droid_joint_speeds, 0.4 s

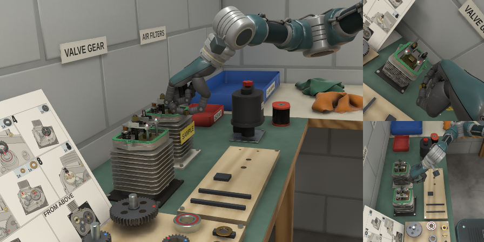R joints 59 48 -66 119 40 -78 57, 529 -97 989, 2 1 -100, 99 15 2, 2, tips 18 34 106, 18 58 108, 7 45 65, -10 41 58, -22 41 52. Torso joints 756. Base. Camera 176 746 1240, 38 -88 -28, -92 -39 -5

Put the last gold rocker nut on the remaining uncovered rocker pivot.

[0.24, -0.46, 0.04, -0.64, 0.06, 0.01, -0.25, 1.00, 0.000, 0.000, 0.000, 0.000, 0.000, 0.000, 0.000, 0.000, 0.000, 0.000, 0.000, 0.000, 0.000, 0.000, 0.000, 0.000, 0.000, 0.000, 0.000]
